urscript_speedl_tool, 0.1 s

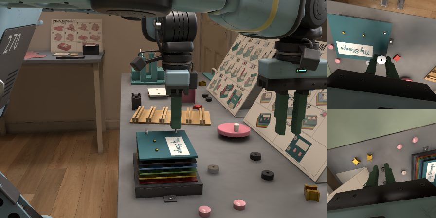R 225 203 596, 0 100 -1, -99 0 -12, 18. L 28 242 752, 0 100 0, -2 0 100, 24. Base. Camera 348, 0 27 96, 100 0 0

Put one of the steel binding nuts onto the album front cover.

speedl(in_tool([0.000, 0.000, 0.000, 0.00, 0.00, 0.00]), a=5) # right
rq_move(212) # right
speedl(in_tool([0.001, 0.000, 0.025, 0.00, 0.00, 0.00]), a=5) # left
rq_move(255) # left
set_base([0.000, 0.000, 0.00])
